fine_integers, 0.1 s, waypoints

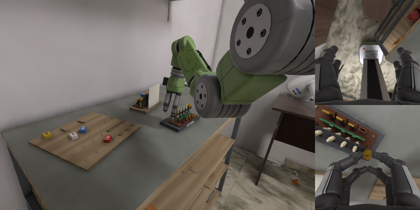R 227 -550 74, 12 -1 -99, 7 100 0, 16, tips 19 -16 146, 18 16 146, -18 6 143, -18 -7 143. L 451 79 191, 0 0 -100, 0 -100 0, 126, tips 18 74 147, 18 -74 147, -18 -74 147, -18 74 147. Base. Camera 190 102 357, 13 -92 -37, -99 -16 6
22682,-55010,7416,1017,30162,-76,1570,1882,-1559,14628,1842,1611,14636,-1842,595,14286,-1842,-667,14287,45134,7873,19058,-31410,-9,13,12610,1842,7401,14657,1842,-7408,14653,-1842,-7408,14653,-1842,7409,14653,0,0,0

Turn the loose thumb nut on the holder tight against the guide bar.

22819,-55004,7368,906,30167,-65,93,1893,-1393,14620,1842,1326,14550,-1842,549,14290,-1842,-619,14289,45191,7846,19036,-31418,-7,8,12610,1842,7401,14657,1842,-7408,14653,-1842,-7408,14653,-1842,7408,14653,5,13,10
